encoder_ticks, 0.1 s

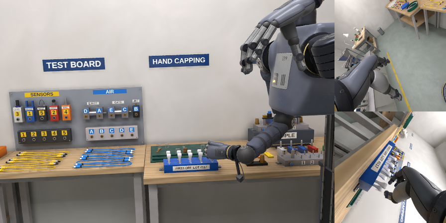R joints -25 22 -33 109 -81 -91 19, 288 -351 85, -2 -99 -13, 100 -3 1, 11, tips 15 28 124, 15 65 125, 6 44 74, -10 40 66, -21 39 59. L joints 68 122 -30 139 112 -74 29, 292 365 485, 0 0 -100, -100 0 0, 96, tips 15 12 123, 21 -106 124, 4 -106 125, -13 -107 122, -28 -104 102. Torso joints 807. Base. Camera 539 986 505, -4 -99 -17, -100 4 -4
1765,2304,1669,3291,1131,1008,2260,11,15,28,124,15,65,125,6,44,74,-10,40,66,-21,39,59,2822,3435,1710,3629,3325,1212,2381,96,15,12,123,21,-106,124,4,-106,125,-13,-107,122,-28,-104,102,807,0,0,2048

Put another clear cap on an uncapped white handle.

1759,2310,1683,3331,1147,1001,2258,9,15,29,124,15,63,125,6,44,74,-10,40,66,-21,39,59,2821,3435,1711,3629,3325,1212,2381,96,15,12,123,21,-106,124,4,-106,125,-13,-107,122,-28,-104,102,807,0,0,2048
